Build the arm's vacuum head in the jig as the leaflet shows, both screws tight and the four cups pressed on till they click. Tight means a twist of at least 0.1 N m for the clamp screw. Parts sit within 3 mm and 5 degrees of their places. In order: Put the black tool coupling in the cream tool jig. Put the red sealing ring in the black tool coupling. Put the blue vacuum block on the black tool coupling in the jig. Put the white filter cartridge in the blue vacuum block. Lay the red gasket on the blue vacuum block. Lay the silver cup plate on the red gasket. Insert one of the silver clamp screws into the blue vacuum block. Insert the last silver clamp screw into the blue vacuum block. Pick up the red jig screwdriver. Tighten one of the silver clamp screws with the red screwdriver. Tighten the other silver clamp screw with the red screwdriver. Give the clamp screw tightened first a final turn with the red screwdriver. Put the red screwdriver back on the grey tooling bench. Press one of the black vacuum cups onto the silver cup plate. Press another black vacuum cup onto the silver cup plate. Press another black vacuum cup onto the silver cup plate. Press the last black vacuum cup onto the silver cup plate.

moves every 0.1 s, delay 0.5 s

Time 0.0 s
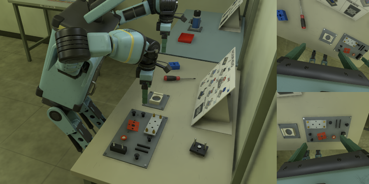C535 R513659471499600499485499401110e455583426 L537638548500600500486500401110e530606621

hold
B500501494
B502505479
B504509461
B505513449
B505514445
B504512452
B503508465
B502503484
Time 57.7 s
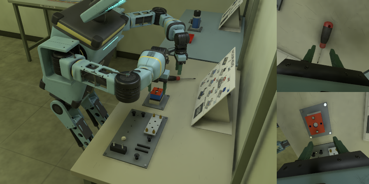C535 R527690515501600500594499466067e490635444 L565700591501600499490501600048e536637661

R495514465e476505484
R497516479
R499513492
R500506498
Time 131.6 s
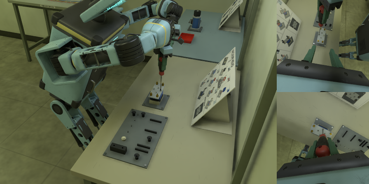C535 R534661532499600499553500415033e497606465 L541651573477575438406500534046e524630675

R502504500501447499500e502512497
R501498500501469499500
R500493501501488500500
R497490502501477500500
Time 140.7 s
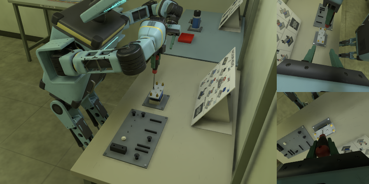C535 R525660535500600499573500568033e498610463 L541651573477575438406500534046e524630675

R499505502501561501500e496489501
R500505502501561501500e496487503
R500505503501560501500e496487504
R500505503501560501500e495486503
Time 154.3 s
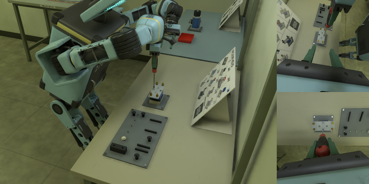C535 R524659536500600500511500401033e494601464 L541651573477575438406500534046e524630675

R501502499500441499500
R501500500500442499500e504511501
R501500501500442499500
R501500501500442498500e503509501
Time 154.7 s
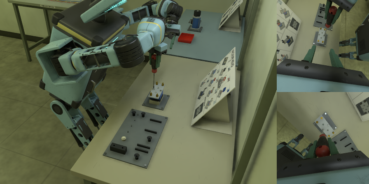C535 R525659535499600500583500445033e497607463 L541651573477575438406500534046e524630675

R501501500500441499500
R501500500500441499500
R501500501501442499500e503510501
R501500501500442499500
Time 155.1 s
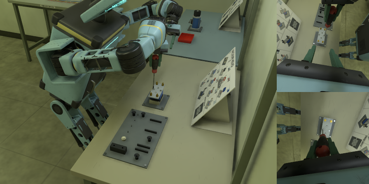C535 R525659535500600499596500529033e498612463 L541651573477575438406500534046e524630675

R500500501500443499500e502508501
R500503501500459499500
R500508501
R500509500500514500500
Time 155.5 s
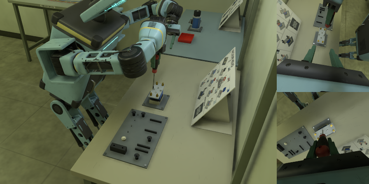C535 R525659535500600500538501593033e500617463 L541651573477575438406500534046e524630675

R499508499500541501500e499498498
R499508499500556502500e498495497
R499507499501560502500e497494496
R499507499501561502500e497495496
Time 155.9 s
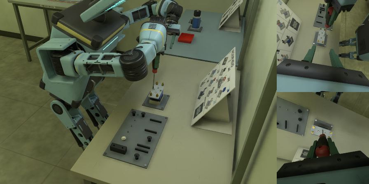C535 R526660536500600500470500596033e500620464 L541651573477575438406500534046e524630675

R499507500501560502500e498494499
R499507501501561502500e498494499
R499507501501561502500e498494499
R499507501501561502500e497494497
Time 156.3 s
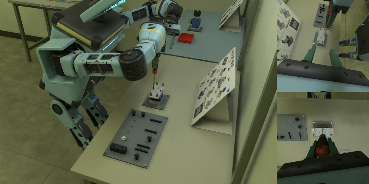C535 R526661535501600499531500595033e499617463 L541651573477575438406500534046e524630675

R499507501501560502500e497493498
R499507502501560501500e497490500
R499507502501560501500e497490500
R499507502501560501500e496491499
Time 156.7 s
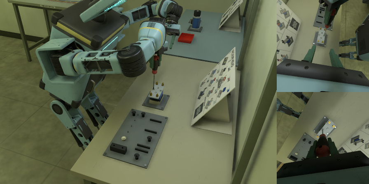C535 R525661535501600499594500535033e498613463 L541651573477575438406500534046e524630675

R499507502501560501500e497491501
R500507503501561501500e497490502
R500507503501560501500e496488503
R501507503501560501500e496488503
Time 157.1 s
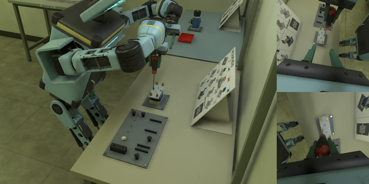C535 R525661535500600499586499449033e497608463 L541651573477575438406500534046e524630675

R501507502502561501500e496489503
R501507502502561501500e495486505
R502507502501560501500e495487505
R502507502501560501500e495486507
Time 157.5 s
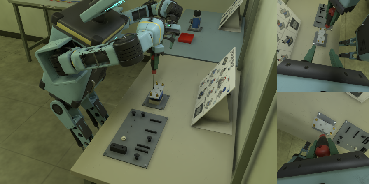C535 R524661536500600498513498401033e495601465 L541651573477575438406500534046e524630675

R502507501501560501500e494485507
R501507501501544500500
R500507501501519500500
hold
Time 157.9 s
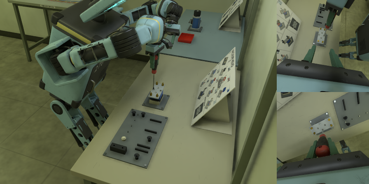C535 R524661536500600499431499428033e493595467 L541651573477575438406500534046e524630675

R501507500
hold
R500503500501498500500
R500497500501493500500
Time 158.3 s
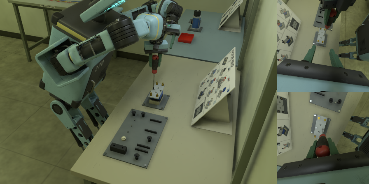C535 R525661536500600499400500490033e490590470 L541651573477575438406500534046e524630675

R500495500501476500500
R499496500500456499500e505512494
R499499499500445499500e506514494
R499500499500442499500
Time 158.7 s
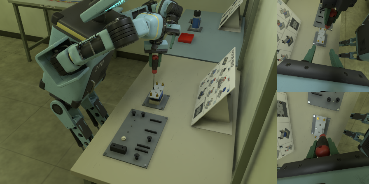C535 R525661536500600499400500491033e490590469 L541651573477575438406500534046e524630675

R500500499500442499500
R500501499500442499500e506516495
R500500498500442499500
R499500499500442499500
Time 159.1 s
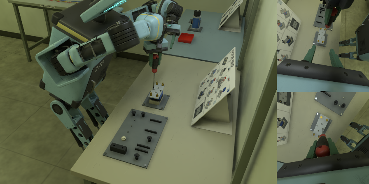C535 R525660536500600500416500446033e492594467 L541651573477575438406500534046e524630675

R500501499500442499500e505514498
R500501499500442499500
R501500498500442499500
R501500499500442499500e503511498
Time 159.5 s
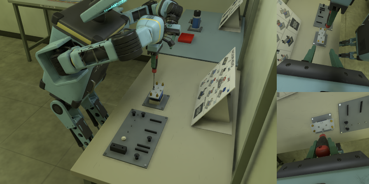C535 R525659536500600500488500401033e495602464 L541651573477575438406500534046e524630675

R501500499500442498500
R501500500500441498500
R501500500500441499500e504512501
R501501500500442499500
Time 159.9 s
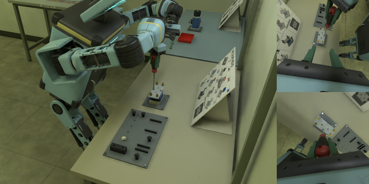C535 R524660536499600500569500428033e497609463 L541651573477575438406500534046e524630675

R501500500500442499500e503510501
R501500501500442499500
R501500501500442499500e502507501
R501501501500442499500
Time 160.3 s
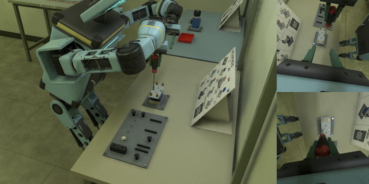C535 R525660535500600500600500508033e498614463 L541651573477575438406500534046e524630675

R500500501501442498500
R500500501501443499500e502509501
R500503501500459499500
R500509500500482500500
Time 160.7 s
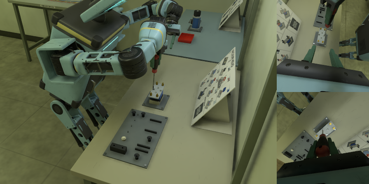C535 R525660535499600500557501582033e500618464 L541651573477575438406500534046e524630675

R500508500500496500500
R500507500
hold
hold
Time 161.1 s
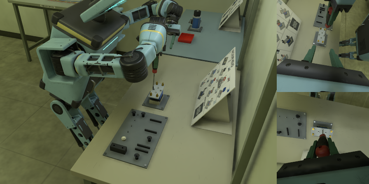C535 R526660536500600500477500597033e501622464 L541651573477575438406500534046e524630675

R500508500500517501500
R500509499500535501500
R500508499500541501500e498497496
R500508499500541501500e498496497
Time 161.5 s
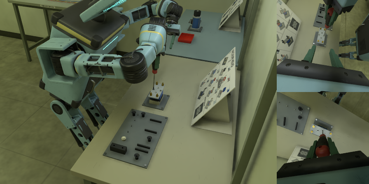C535 R526660536500600500469500595033e501622464 L541651573477575438406500534046e524630675

R500508499500542502500e499498498
R500508499500542502500e499498498
R499508499500543502500e499499498
R499508500500542501500e499498499
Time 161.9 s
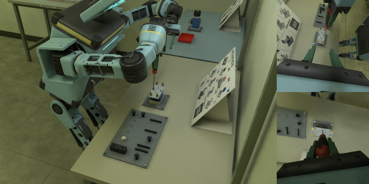C535 R526661536501600500508500600033e500621464 L541651573477575438406500534046e524630675

R499508500500541501500e498497497
R499508500501542502500e498497497
R499508500501542502500e498496498
R499508501500542502500
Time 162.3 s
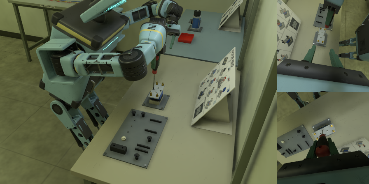C535 R525661535500600500565500576033e500618463 L541651573477575438406500534046e524630675

R499508501500542501500
R499508501501542501500
R499508501501542501500
R499508501501541501500e498496498
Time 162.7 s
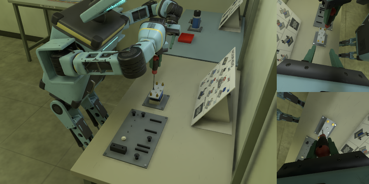C535 R525661535500600499597500525033e499615463 L541651573477575438406500534046e524630675

R499508501501541501500e498495499
R500508502501542502500e498493500
R500508502501542502500
R500508502501542501500
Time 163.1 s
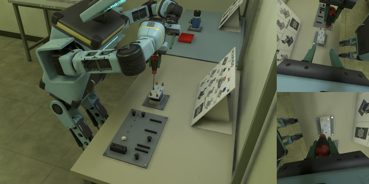C535 R525661535501600499593499464033e498613463 L541651573477575438406500534046e524630675

R499508502501542501500
R500508502501542501500
R500508502501542501500e498494501
R501508502501542501500e497491501
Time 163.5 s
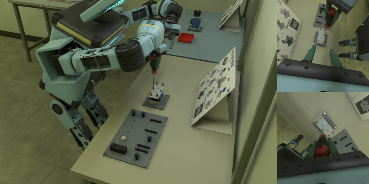C535 R524661535500600499556499417033e497608463 L541651573477575438406500534046e524631675

R501508502501543501500
R501508502501543501500
R501507502501542501500
R501507502501540501500e497493501
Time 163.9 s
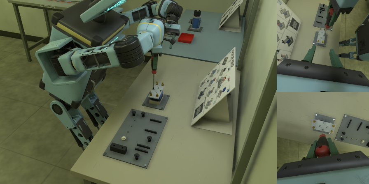C535 R524661536500600499498499400033e496605464 L541651573477575438406500534046e524630675

R501507501501531500500e497494500
R501507501501521500500e498497499
R501507501501517500500e499498500
R501507501501516500500e499499499
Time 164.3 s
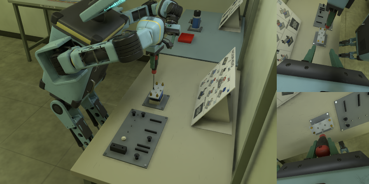C535 R524661536500600498440499420033e495601465 L541651573477575438406500534046e524630675

R501507501501515500500e499499499
R501507501501515500500e499499499
R501507501501515500500e499498500
R501507500501515500500
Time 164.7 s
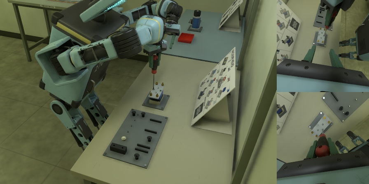C535 R524661536500600499416499445033e494597466 L541651573477575438406500534046e524630675

R501507500501516500500
R501507500501516500500
R501500500500497500500
hold
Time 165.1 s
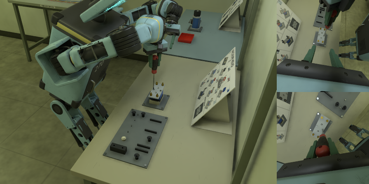C535 R525661536500600499407500463033e493596467 L541651573477575438406500534046e524630675

hold
hold
R500500500
R500499500
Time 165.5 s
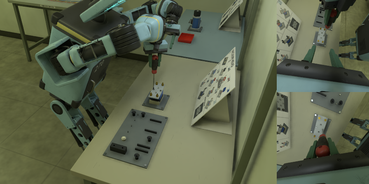C535 R525661536500600499404500473033e493595467 L541651573477575438406500534046e524630675

R500495500
R501491500500495500500
R501493500501474499500
R502497499501453499500e504512494
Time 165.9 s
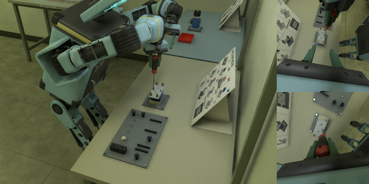C535 R525661536500600499404500470033e493595467 L541651573477575438406500534046e524630675

R503499497500445499500
R504499497500444499500
R504500497500443499500e505515496
R505500497500443499500e504513497 L500500500
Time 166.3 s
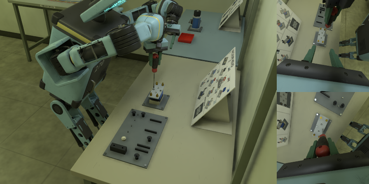C535 R525658536500600499411500455033e493596466 L541651573477575438406500534046e524630675

R506500497500443498500e504513497
R506500496499443498500e505514498
R506499496499443498500e504513499
R506502496499443499500e504513499
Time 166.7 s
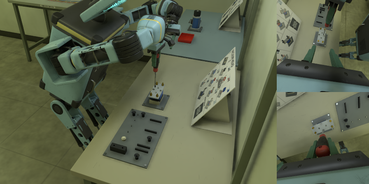C535 R526658535500600500474500403033e495603464 L541651573477575438406500534046e524630675

R507500497500443499500e503511499
R507500497500444499500e504510502
R507500497499444499500e503511500
R507501498499443498500e503512500
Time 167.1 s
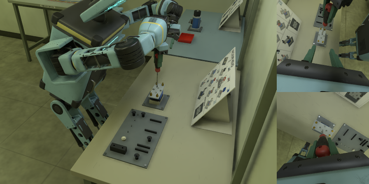C535 R529658534501600500557500418033e497609463 L541651573477575438406500534046e524630675

R506501499500443498500e503510501
R505500498500443499500e502507501
R504502499499443499500e502507501
R504501500500443498500e502507501
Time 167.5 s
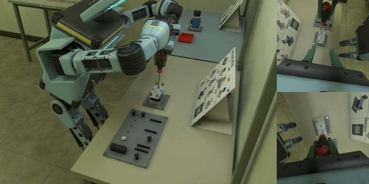C535 R532658532500600500599500488033e499614463 L541651573477575438406500534046e524630675

R503501500500443498500e502508501
R502501500500443499500
R501501501499443499500
R500501501500449499500e502505502
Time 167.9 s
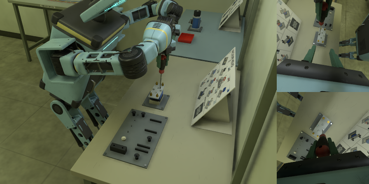C535 R534658532500600500573500568033e500618464 L541651573477575438406500534046e524630675

R500500501500469499500
hold
hold
R500500500500500500500
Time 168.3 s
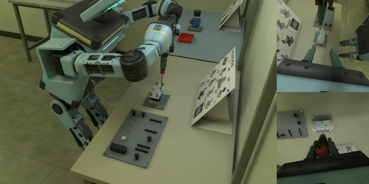C535 R535659532500600500496500600033e501621465 L541651573477575438406500534046e524630675

hold
hold
hold
R499501501
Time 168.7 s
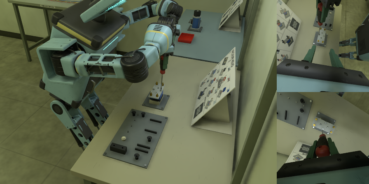C535 R535659532501600500469500595033e501622465 L541651573477575438406500534046e524630675

R499502501
R499504501
R499505500
R500505500
R500504500
R500503500
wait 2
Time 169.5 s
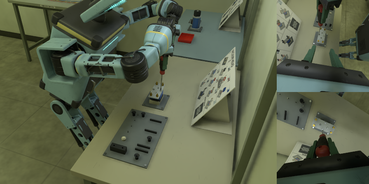C535 R535660533501600500469500595033e501623465 L541651573477575438406500534046e524630675

R501505499500517501500
R500506499500534501500
R500506499500541501500e499498498
R500506499500541501500e498496497
R500506499500541501500e499499498
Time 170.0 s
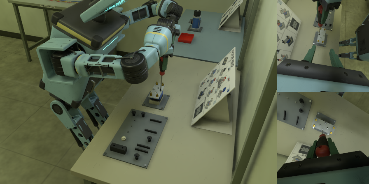C535 R535661533501600500469500595033e501623465 L541651573477575438406500534046e524630675

R500506500500542501500e499500498
R500506500500542501500e499497499
R500506500501541501500
R500506500501541501500
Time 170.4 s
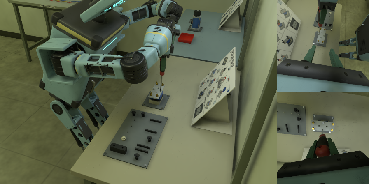C535 R535661532501600500516500599033e501621464 L541651573477575438406500534046e524630675

R500506500501542501500
R499506500501542501500e498496497
R499506500501542501500
R500505501501542501500
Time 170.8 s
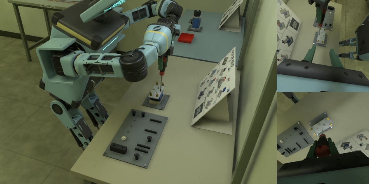C535 R535661532501600499570500571033e500619464 L541651573477575438406500534046e524630675

R500505501501541501500
R500505501501541501500
R500505501501540501500e498496498
R500505501501531501500
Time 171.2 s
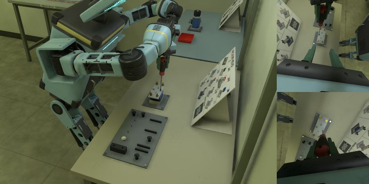C535 R534661532501600500599499517033e499617463 L541651573477575438406500534046e524630675

R500505501501521500500
R500505501501516500500
R501505501501515500500
R501505501501514500500
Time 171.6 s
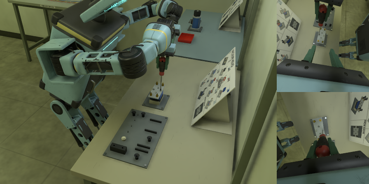C535 R534661532500600499591499458033e499615463 L541651573477575438406500534046e524630675

R500505501501514500500
R500505501501515500500
R501505501501515500500
R501505501501515500500
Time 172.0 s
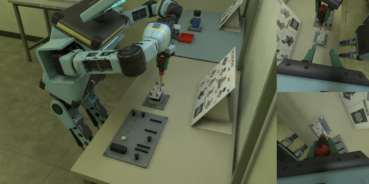C535 R534661532500600499574499433033e499614463 L541651573477575438406500534046e524630675

R501505501501515500500e499498499
R501500500500497500500
R501500500500492500500
hold
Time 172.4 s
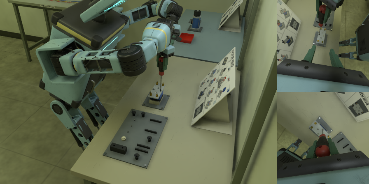C535 R533661532500600499559499419033e499614463 L541651573477575438406500534046e524630675

hold
hold
R500496500
R500491500501501500500
